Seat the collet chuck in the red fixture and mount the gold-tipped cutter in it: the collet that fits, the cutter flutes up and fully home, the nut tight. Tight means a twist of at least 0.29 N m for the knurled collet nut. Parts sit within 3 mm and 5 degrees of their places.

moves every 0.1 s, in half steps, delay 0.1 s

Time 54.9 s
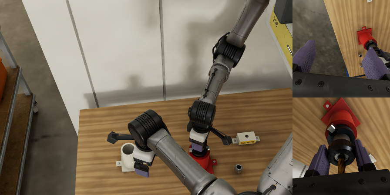C551 R529773416500600500437500422049e567732488 L485727375497600506536495593094e542681313

R500500498500616500500
R500500498500616500500
R500500498500616500500e567504449
R500500498500616500500
R500500500500616500500e561496444
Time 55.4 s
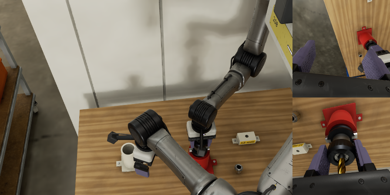C551 R529773415500600500401500513049e583733476 L485727375497600506536495593094e542681313

R500500500500606500500e539496464
R500500500500566500500
hold
hold
R502500500500500500510
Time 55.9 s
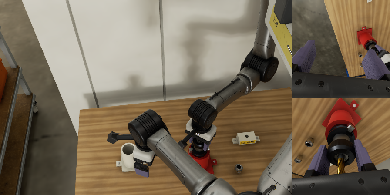C551 R529773415500600500419500558049e589733471 L484727375497600506536495593094e542681313

R502500500500500500509
hold
hold
hold
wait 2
R498498500500472500500e494500503
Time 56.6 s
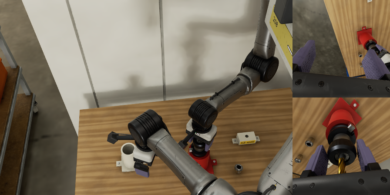C551 R529773415500600500419500558058e589733471 L485727375497600506536495593094e542681313

R498498500500428500500
R498500500500398500500
R498500500500388500500
R500500500500386500500e425500557
R502500500500386498500
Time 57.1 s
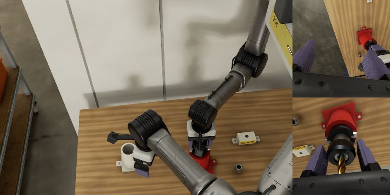C551 R529773415500600501405500469058e577733481 L485727375497600506536495593094e542681313

R500500502500386498500e422488550
R500500498500386498500
R498500500500388500500
R500500500498388498500e431478533
R500500500498386498500
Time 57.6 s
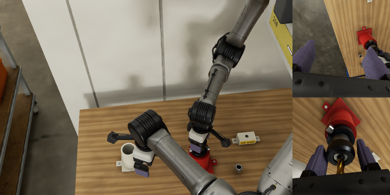C551 R529773415500600500466500406058e559729491 L485727375497600506536495593094e542681313

R498500500500386500500
R500500500500388500500
R502500500500388498500e435466514
R500500500500386498500e443468510
R498498500500386500500
